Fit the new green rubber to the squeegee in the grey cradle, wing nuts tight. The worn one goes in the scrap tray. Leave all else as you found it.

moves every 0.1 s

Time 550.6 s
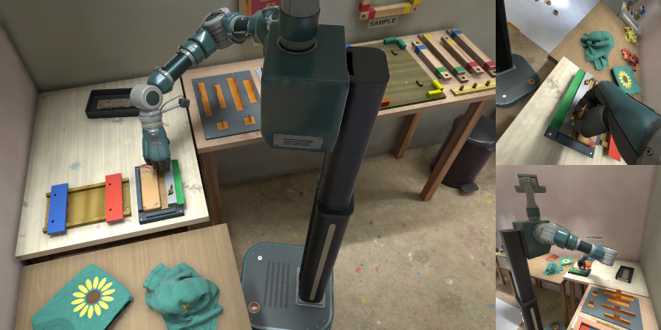C551 R435734448499599515510515402007t515531625i515563625m506544574r490540566l479539559e479666523

R500499498499557500500e534514516
R500499498499556500500e540532505
R500499499500557500500i499499501e540539497
R500499500500558501500i499499500
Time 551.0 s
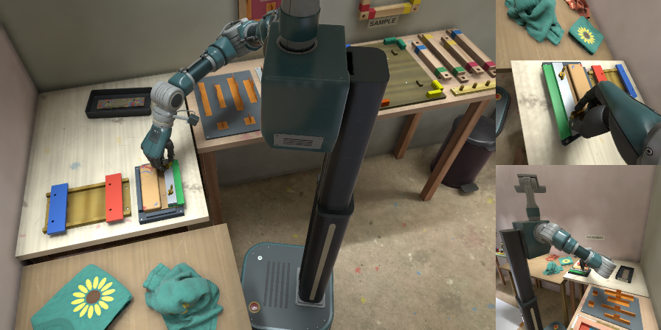C551 R435734448510599510437514424008t516531625i515564626m506544574r490540566l479539559e493676526

R500500500501558501500
R500500500501554501500i500498499
R500499500501535501500t500501499
R500499500i500498500
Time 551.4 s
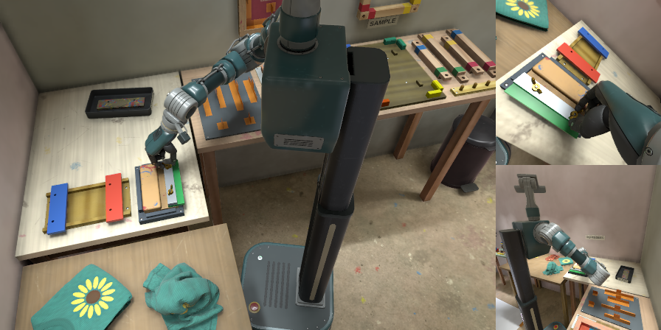C551 R435734447513599504405514473007t516531624i515563626m506544574r490540566l479539559e500686520

hold
R501499500500500500500t499500500
hold
R501500499
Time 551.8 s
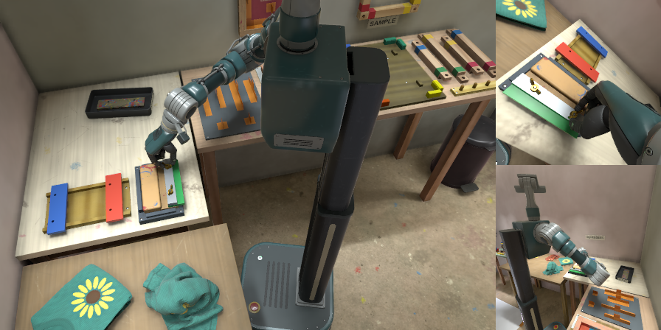C551 R435734448513599503405514474007t515531624i515562626m506544574r490540566l479539559e500686520

Ri500498499
R501495499500496500500
R501485499501488500500
R501481498501475500500
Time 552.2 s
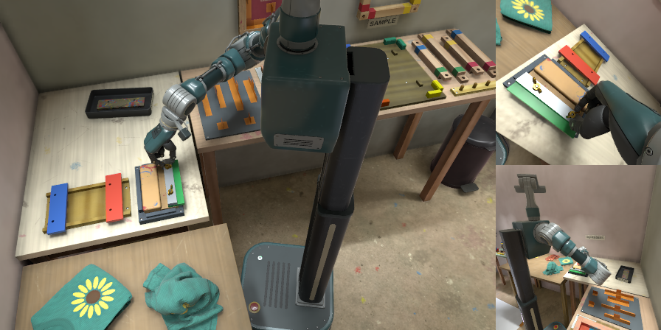C551 R435731448513599506408514464006t515531624i515561625m506544574r490540566l479539559e499685521

R501486497500459500500
R501494498500447500500i500501500
R501497498500443501500
R501498498499442501500
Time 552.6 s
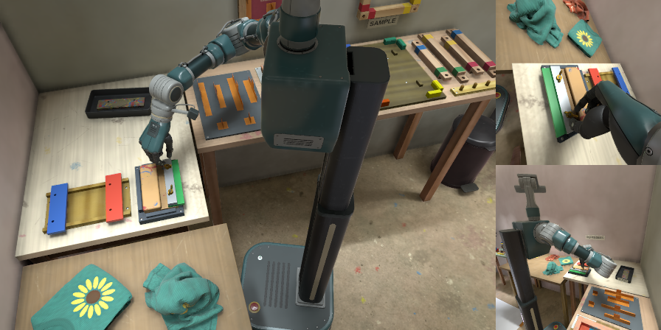C551 R435728448508599513446515417006t515531624i516561625m506544574r490540566l479539559e493675526

R502499498499442500500
R502499498500441500500
R502499498500441500500
R502499498500440500500
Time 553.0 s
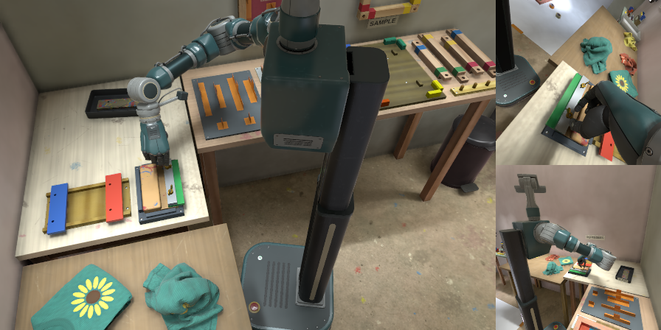C551 R435728448495599513534514407007t515531624i516561625m506544574r490540566l479539559e482671522

R502500499500440500500
R502500499500440500500
R502500500500441501500
R502500500501441501500
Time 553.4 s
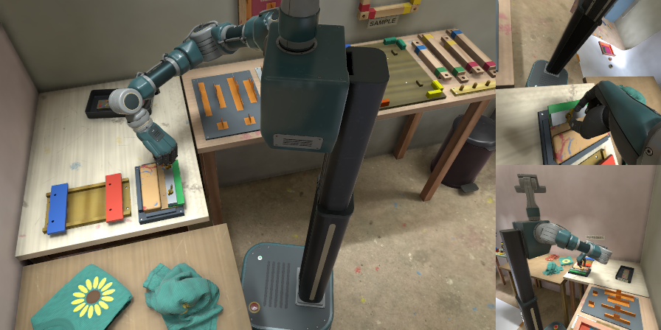C551 R435728447487599505591514462007t515531624i516561625m506544574r490540566l479539559e470669512

R502500500501441501500
R501500499501440500500e473479480
R500501500501440500500e471466483
R500505501501446500500e474462486
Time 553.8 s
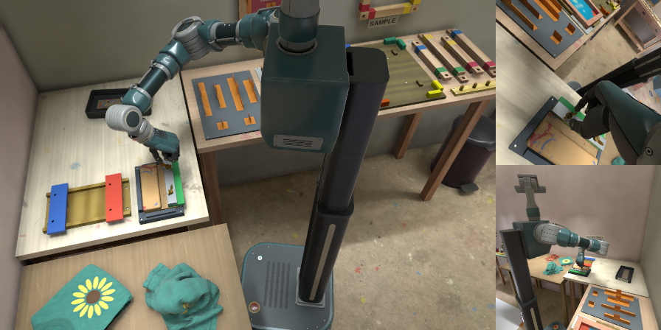C551 R435728447487599495593514533007t515531624i516561625m506544574r490540566l479539559e459662504

R501514500500461500500e483477487
R501519499
R501514499500510500500
R501506499500534500500
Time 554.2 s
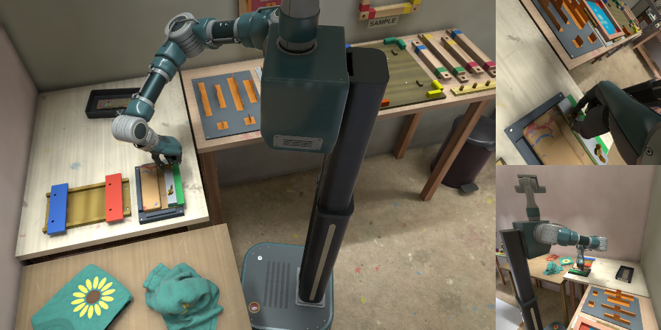C551 R435734448488599493584514553007t515531624i516561625m506544574r490540566l479539559e456657501

R501501498500549500500
R501500498500556500500e515509518
R501499497500559500500e520512522
R501499498500560500500
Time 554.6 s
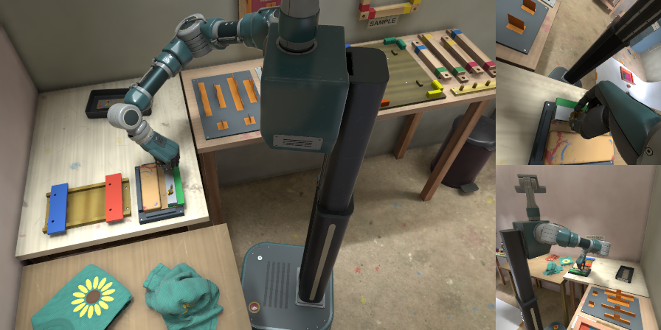C551 R435734447486599504597514479007t514531624i516562625m506544574r490540566l479539559e462662507

R501499498499559500500
R500499498499559500500t501501500i499501500
R500499498499559500500
R500499499500559500500e529500527
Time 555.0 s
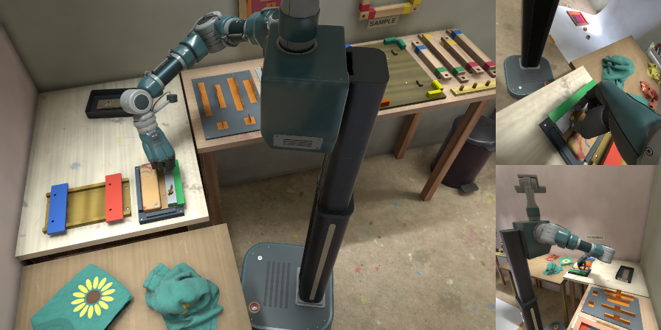C551 R435734447493599512549514414007t514531624i515562625m506544575r490540566l479539559e473666518

R499499499500559500500
R499499499500559500500t502501500
R500499498499558500500e535516515
R500499498499557500500t501500500i500499500e542535505
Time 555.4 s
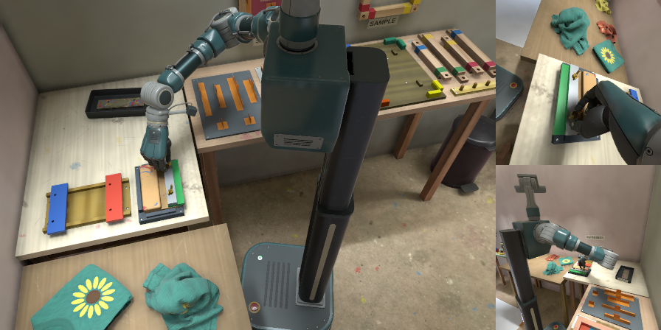C551 R435734447504599514471514405007t515531624i515563625m506544575r490540566l479539559e485667526

R500500499499557500500e541541497
R500500500500557500500
R500500500501558500500
R500497500501552500500
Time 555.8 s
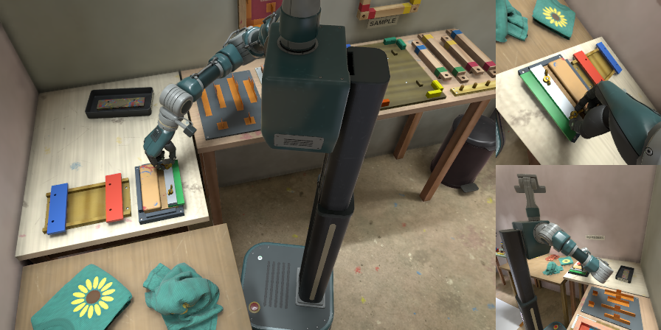C551 R435734447513599506412514454007t515531624i515563626m506544575r490540566l479539559e498681523

R500488500500526500500t499500500i500498500
R501481499500494500500
R501484499501466501500
R502493498501450501500
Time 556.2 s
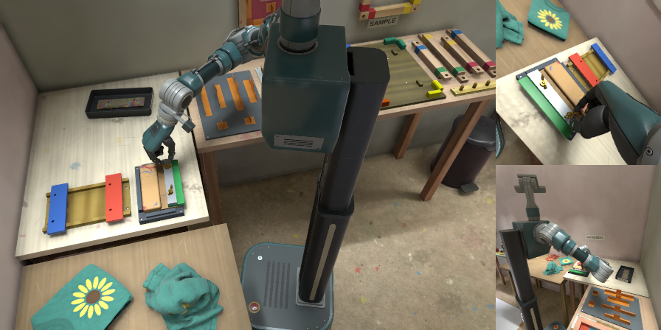C551 R435729448511599509420514442006t515531624i515561626m506544574r490540566l479539559e497681524

R501497498500443500500i500501500
R501498498500442500500
R502498498500442500500
R503499497500441500500
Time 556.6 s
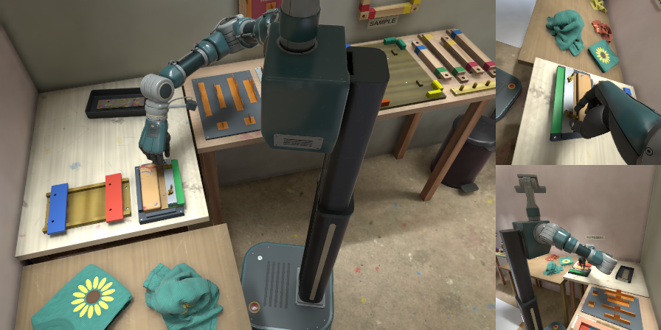C551 R435728448502599515487515402007t515531624i516562626m506544574r490540566l479539559e489672526

R502499497499440500500
R502500498499440500500
R502500499500440500500
R503500500501440500500
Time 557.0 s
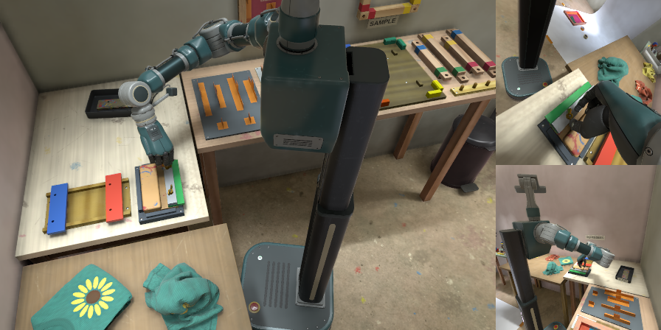C551 R435728447491599511564514425007t515531624i516562626m506544574r490540566l479539559e477671518

R502500500501441501500e469490475
R502500500500441500500
R501500500500441500500
R501500500501441500500e476487478
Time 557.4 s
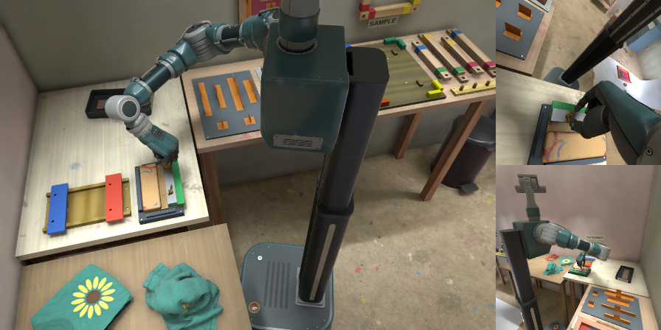C551 R435728447486599500599514496007t515531624i516562626m506544574r490540566l479539559e465667508

R501501499501440501500e475475482
R500503500501443501500e474466484
R500511500500456500500e481473487
R501519500500474500500e491491490
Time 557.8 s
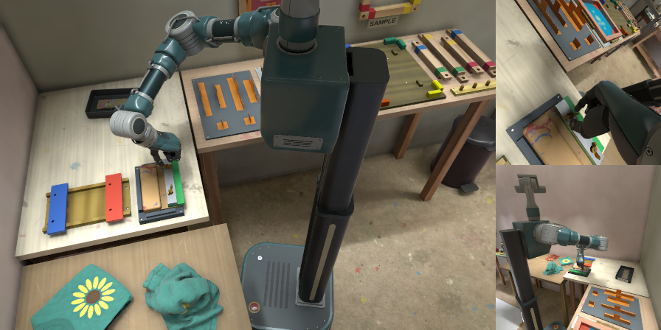C551 R435730447488599492581514557007t515531624i516562626m506544574r490540566l479539559e456656502

R502516499500502500500e500505496
R501508498500527500500e506510504
R501501498500546500500e510510511
R501500498500555500500
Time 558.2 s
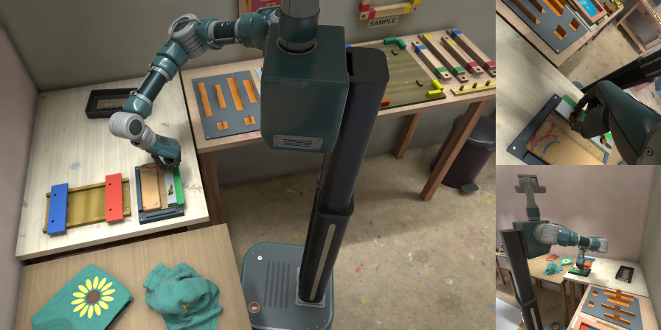C551 R435734447486599497596514525007t514531624i516562626m506544574r490540566l479539559e457659502

R501499498500559499500t501500500
R501499498499559499500
R500499498499559500500
R500499499500559500500t502501500
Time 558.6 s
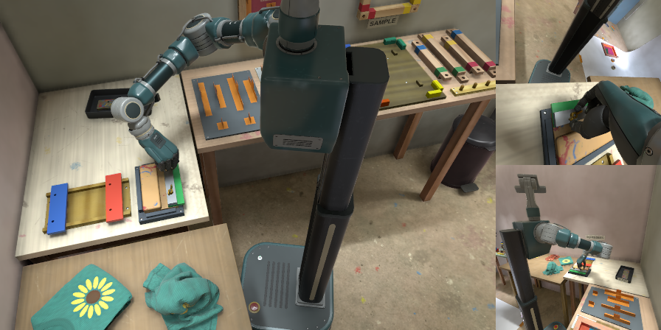C551 R435735447488599508583514447008t514531624i516563626m506544574r490540566l479539559e466664512

R500499499500560500500
R500499499500560500500
R500499499500559500500
R500499499500559500500t503500500
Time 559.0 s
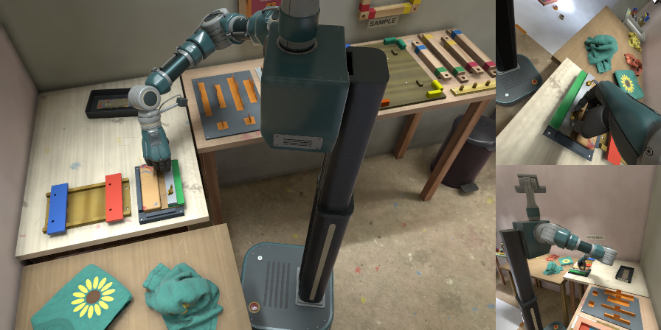C551 R435735448497599514527515405007t514531624i515563626m506544574r490540566l479539559e478666522

R500499498499558501500e533510518
R500499498499557501500i499499499e539527509
R500499499500556501500e542539499
R500500500500557500500
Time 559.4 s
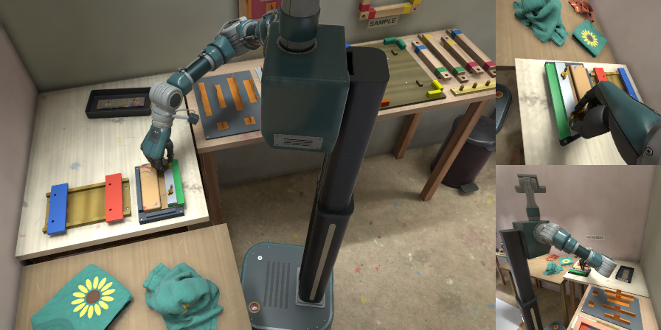C551 R435734447509599511442514420007t516531624i515563625m506544575r490540566l479539559e492675526

R500500500501558500500t501501500
R500499500501557501500i500498500
R500499500501541501500
R500499500500519501500
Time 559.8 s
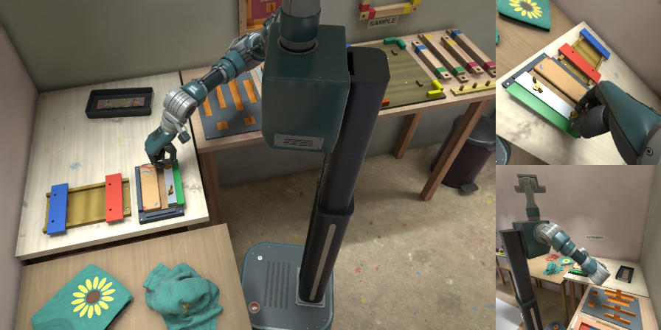C551 R435734447514599503405514472007t516531624i515563626m506544574r490540566l479539559e500685520

hold
Rt500501500
hold
R501499499501500500500t499500500i500498499
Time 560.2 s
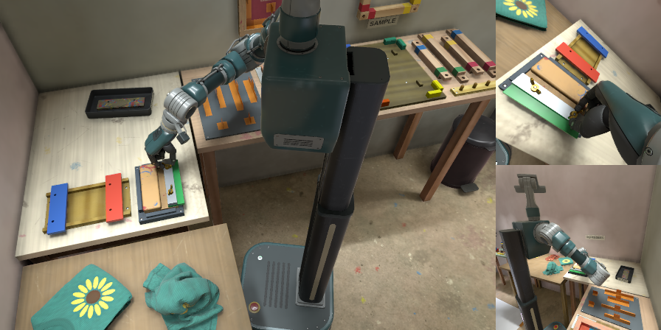C551 R435734448513599503405514473006t516532625i515562626m506544574r490540566l479539559e500686520

hold
R501495499501496500500
R501485499501489501500
R501481498500476501500
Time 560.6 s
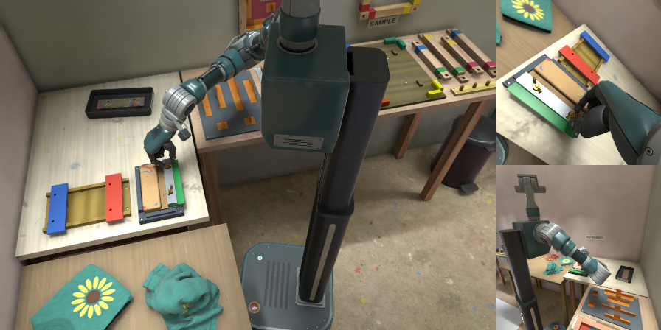C551 R435732448513599505407514467006t515532624i515562625m506544574r490540566l479539559e499685521

R502486497500459500500
R502494498501447500500i500501501
R501497498500443500500
R501498498499442500500e479484500
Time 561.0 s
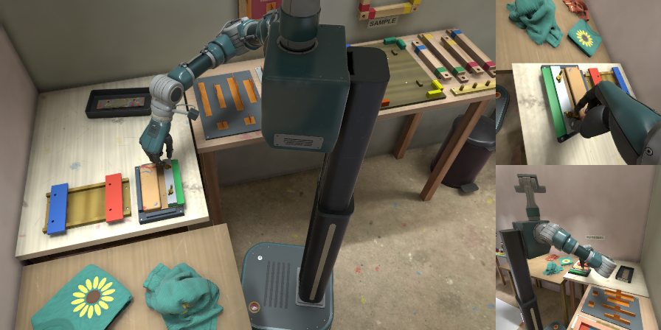C551 R435728448506599514454515412006t515532624i516562626m506544574r490540566l479539559e493675526

R501498498499441500500
R502499498500441500500
R502499498500441500500
R502500498500440500500
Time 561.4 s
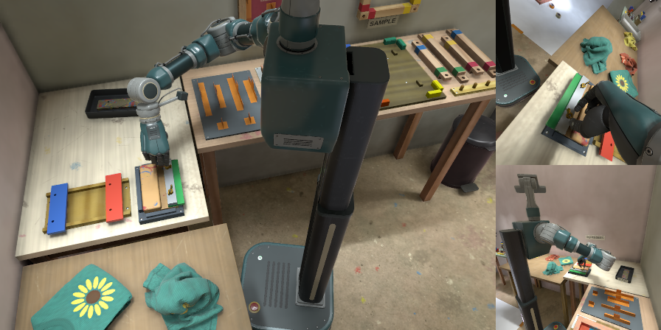C551 R435728447495599514534514407006t515532624i516562626m506544574r490540566l479539559e482672521

R502500499500440500500
R502500500500440500500
R502500500500441500500
R502500500501441501500
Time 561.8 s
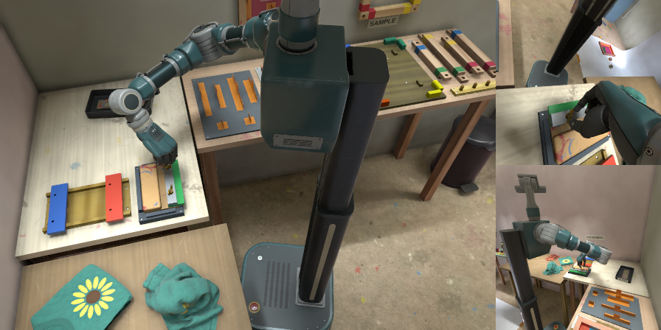C551 R435728447488599506587514453006t515532624i516562626m506544574r490540566l479539559e470670512

R501500500501441501500e475489477
R501500500501440501500e473478480
R500501500501440500500e472467483
R501505500501446500500e474464485
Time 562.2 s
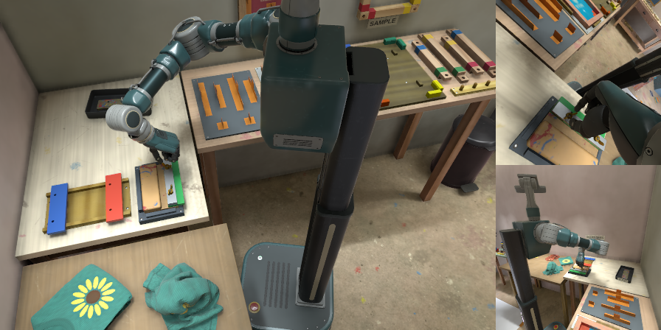C551 R435728447486599496593514533006t515532624i516562626m506544574r490540566l479539559e460662504

R501514500500461500500e483477487
R501519500
R501514499500510500500
R501506498500534500500
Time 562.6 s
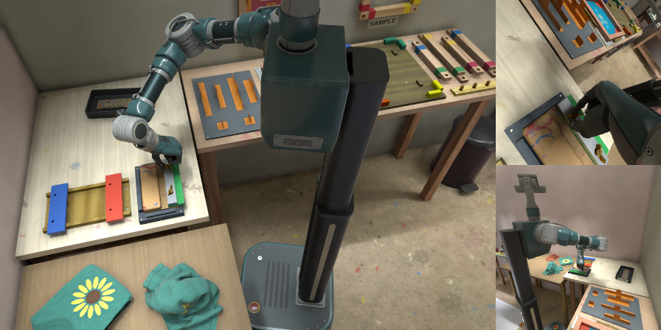C551 R435734448488599492580514558006t515532624i516562626m506544574r490540566l479539559e456657501

R501501498500550500500
R501499498500556500500e515510518
R501499498500559499500
R501499498499559500500
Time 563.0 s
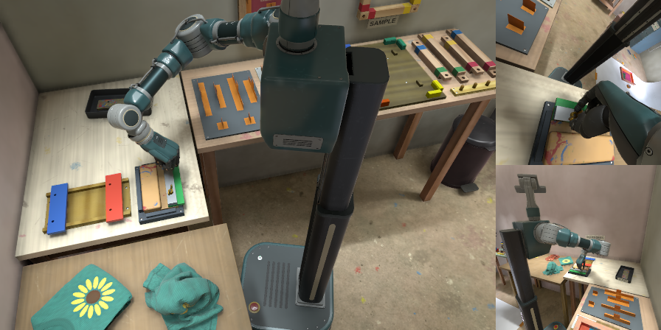C551 R435735447487599504597514478007t514531625i516562626m506544574r490540566l479539559e462662507

R500499498499560500500
R500499498500559500500
R500499498500559500500
R500499499500559501500i499500499
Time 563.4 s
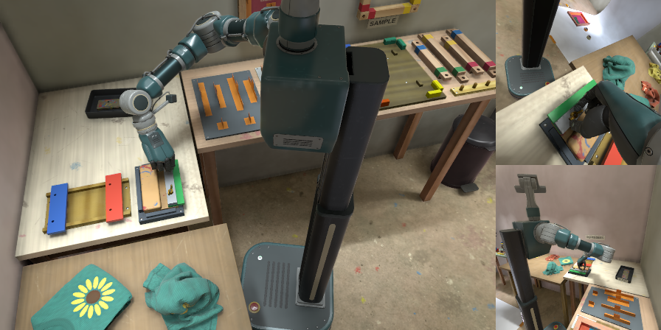C551 R435735447494599513550515414007t514531625i516562626m506544574r490540566l479539559e472665517

R500499499499560501500t502500500
R500499499499560501500
R500499498499559500500t502500500e535516515
R500499498499558500500e541534504
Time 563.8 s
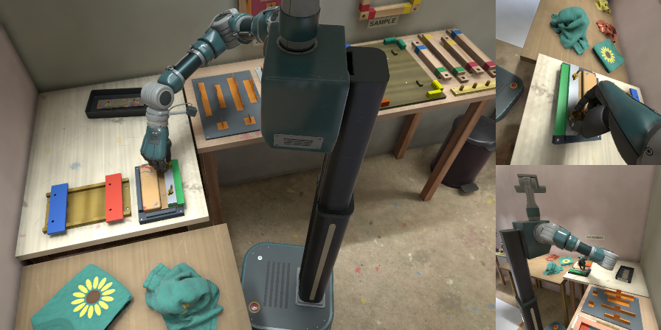C551 R435735447504599514480515403007t515531625i515563625m506544575r490540566l479539559e485668526

R500499500500558501500e541540496
R500499500501558501500
R499499500501559501500i500499500
R499496500500550501500i500498500
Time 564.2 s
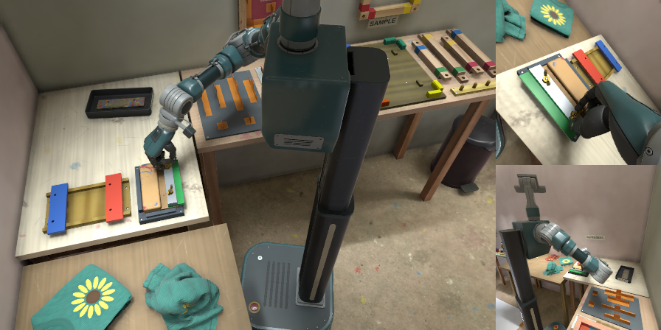C551 R435735447513599508416515448008t515531625i515563625m506544575r490540566l479539559e498682523

R500486500500522501500
R500480499501491501500t501501500i500498500
R501485499501464501500t500501500
R502493498501449500500
